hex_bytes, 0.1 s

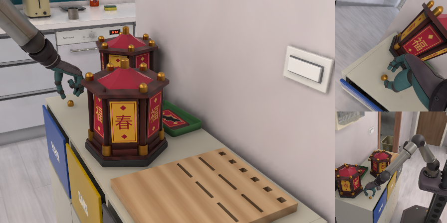R -329 505 1230, 0 100 0, 77 0 64, 33, tips 15 23 125, 24 70 125, 6 71 126, -10 40 66, -22 39 59. Base. Camera 1450, 1 42 91, 100 -2 0

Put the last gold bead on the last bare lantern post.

80180185F800800800A88800800800800800800800800800800800800800800800800800800
